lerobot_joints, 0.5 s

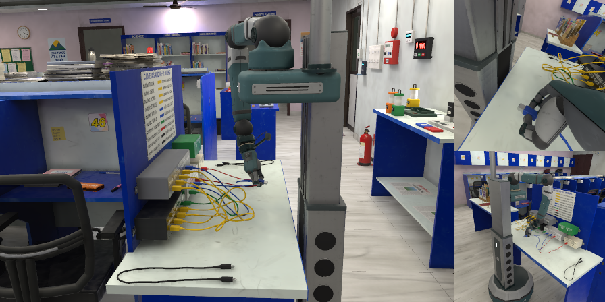R joints 71 81 112 22 -140, 88 -179 69, -39 -6 -92, 20 97 -14, 3, tips 17 34 106, 18 59 108, 7 45 63. Torso joints 928. Base. Camera 97 1180 546, 9 -97 -24, -100 -8 -3
{"j1.pos": 70.5, "j2.pos": 81.3, "j3.pos": 111.7, "j4.pos": 21.9, "j5.pos": -140.3, "grip.pos": 3, "thumb_x.pos": 16.8, "thumb_y.pos": 34.3, "thumb_z.pos": 105.6, "index_x.pos": 18.1, "index_y.pos": 58.9, "index_z.pos": 108.3, "middle_x.pos": 6.7, "middle_y.pos": 44.7, "middle_z.pos": 62.7, "t1.pos": 927.7, "forward.pos": 0.0, "left.pos": 0.0, "turn_left.pos": 0.0}

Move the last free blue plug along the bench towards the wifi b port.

{"j1.pos": 71.9, "j2.pos": 94.2, "j3.pos": 94.6, "j4.pos": 34.8, "j5.pos": -159.8, "grip.pos": 0, "thumb_x.pos": 18.3, "thumb_y.pos": 44.3, "thumb_z.pos": 100.1, "index_x.pos": 20.6, "index_y.pos": 48.3, "index_z.pos": 102.8, "middle_x.pos": 6.7, "middle_y.pos": 44.7, "middle_z.pos": 62.8, "t1.pos": 927.8, "forward.pos": 0.0, "left.pos": 0.0, "turn_left.pos": 0.0}
